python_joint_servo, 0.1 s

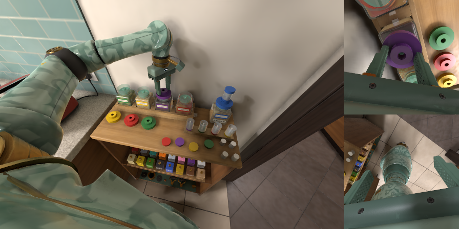R joints 160 74 -110 124 -116 151 -159, 299 -340 323, 0 -1 -100, -49 -87 1, 110. L joints 98 48 -82 93 132 -121 -22, 525 277 142, 0 0 -100, -95 31 0, 47. Torso joints 309. Base. Head 27 48. Camera 147 36 463, 59 31 -74, 46 -89 0
right.servo_j([2.800, 1.298, -1.917, 2.169, -2.017, 2.633, -2.770])
right.gripper.move(0.110)
left.servo_j([1.705, 0.846, -1.423, 1.622, 2.296, -2.115, -0.386])
left.gripper.move(0.047)
torso.move(0.309)
base.move(0.000, 0.000, 0.000)
head.move(0.477, 0.838)

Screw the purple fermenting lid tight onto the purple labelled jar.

left.servo_j([1.703, 0.846, -1.421, 1.623, 2.295, -2.116, -0.396])
left.gripper.move(0.051)
head.move(0.476, 0.838)
